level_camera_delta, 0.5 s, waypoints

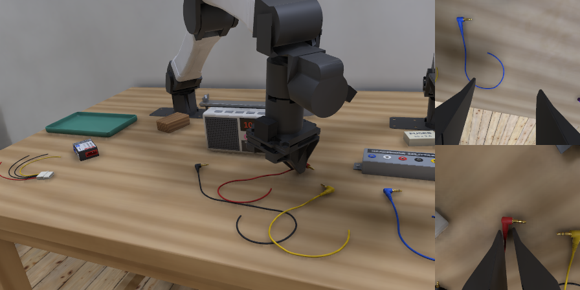R 109 302 570, -6 99 10, 62 12 -78, 14. L 298 192 412, -1 100 -4, 94 -1 -35, 75. Camera 318, -4 40 91, 100 10 0

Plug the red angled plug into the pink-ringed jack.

R496504505497499499497 L500500500
